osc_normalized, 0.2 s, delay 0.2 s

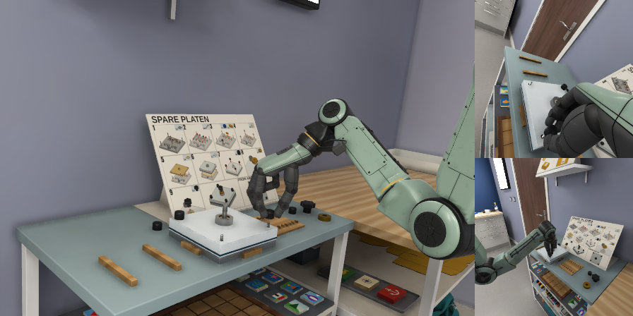R 517 24 87, 2 2 -100, 64 77 3, 14, tips 19 39 148, 31 72 150, 8 72 150, -14 52 67. Base. Camera -92 691 377, 73 -66 -19, -65 -75 9

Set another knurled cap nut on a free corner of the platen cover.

[-0.005, -0.001, -0.019, 0.000, 0.000, 0.000, 1.00, 0.000, 0.000, 0.000, 0.000, 0.000, 0.000, 0.000, 0.000, 0.000, 0.000, 0.000, 0.000, 0.000, 0.000, 0.000]
